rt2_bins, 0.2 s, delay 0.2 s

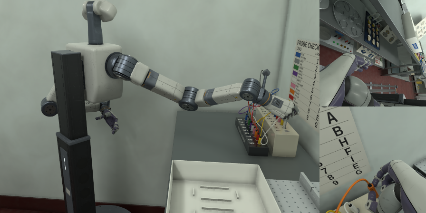R 491 -801 200, 76 2 -65, 3 -100 0, 2, tips 17 34 106, 19 57 108, 7 45 62, -10 43 55, -22 42 50. L 98 27 14, -83 -56 -4, -51 73 46, 96, tips 15 12 123, 21 -106 124, 4 -106 125, -13 -107 122, -28 -104 102. Base. Camera -656 -1246 591, 64 70 -31, 74 -67 1

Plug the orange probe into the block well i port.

0 136 129 125 129 122 128 255 128 128 128 128 128 128 128 128 128 128 128 128 128 128 128 128 128 128 128 128 128 0 128 128 128 128 128 128 128 128 128 128 128 128 128 128 128 128 128 128
